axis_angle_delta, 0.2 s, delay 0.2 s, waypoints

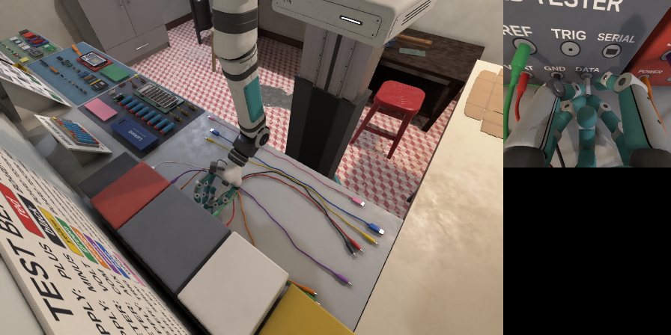R 590 43 42, 83 1 -55, -39 -69 -61, 15, tips 0 -18 147, 28 -9 147, 4 6 146, 12 -17 93, -8 -3 146. Base. Camera 717 393 669, -40 -44 -80, -72 70 -3

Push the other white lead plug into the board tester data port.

position: -0.5 0.0 0.0; gripper: 1.4; thumb: 0.0 0.0 0.0; index: 0.0 0.0 0.0; middle: 0.0 -0.1 -0.1; ring: 0.0 0.0 0.0; little: 0.3 0.1 -0.1
base: 0.0 -0.1 0.0
